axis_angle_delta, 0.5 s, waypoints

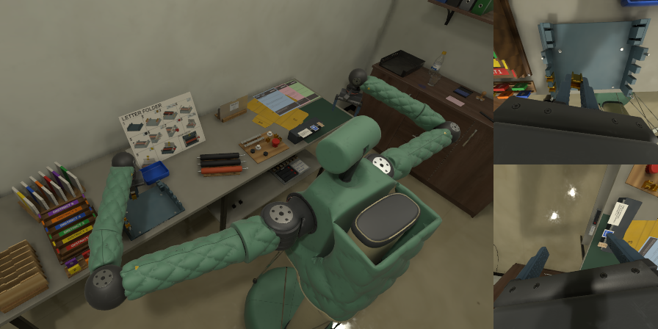R 489 -549 1109, 0 0 -100, 83 56 0, 110. L 630 583 946, 0 -1 -100, -15 -99 1, 18. Base. Camera -277 705 2052, 53 -44 -72, -55 -83 9

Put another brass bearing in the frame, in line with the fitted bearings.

right position: 0.0 0.1 0.0; rotation: -0.95 0.30 -0.06 0.1
left position: -0.7 7.7 -5.0; rotation: 0.03 0.01 1.00 15.1; gripper: 0.0
